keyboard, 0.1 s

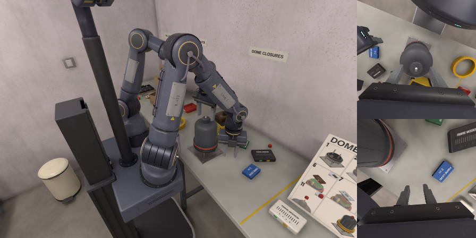R 195 570 574, 0 100 1, 97 1 -24, 35. L 105 456 727, 0 100 0, -71 0 70, 69. Base. Camera 1548, -4 54 84, 100 7 0

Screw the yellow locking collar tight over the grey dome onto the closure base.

R> a4 r13 w9 i2 q3 z40 L> a7 r8 w10 q2 z33
